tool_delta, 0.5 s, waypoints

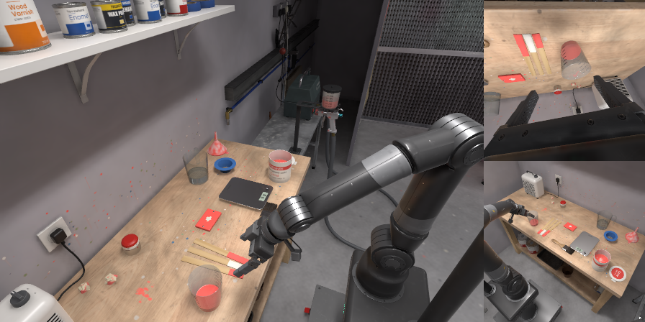R -22 666 486, -61 79 9, -14 0 -99, 110. Camera 876, -2 58 82, 100 3 0

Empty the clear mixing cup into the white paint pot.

R500530576498491497500
